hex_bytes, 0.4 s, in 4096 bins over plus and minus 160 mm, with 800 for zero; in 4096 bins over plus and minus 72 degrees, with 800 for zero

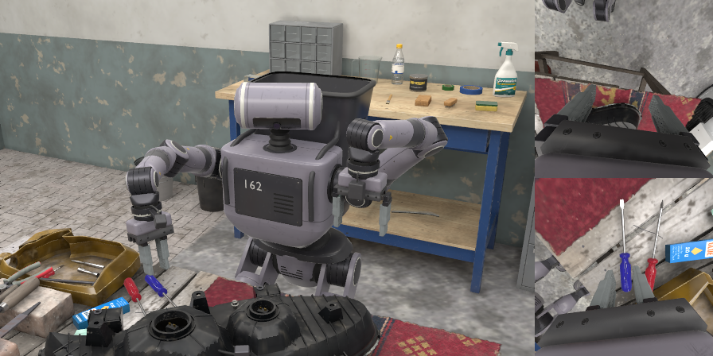R -272 710 1217, 10 99 -14, -76 -2 -65, 32. L 197 591 1184, 0 100 0, 89 0 -45, 94. Camera 1655, -1 37 93, 100 2 0

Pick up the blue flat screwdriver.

7E580689D8018128AFA977FF7FF800800800800000
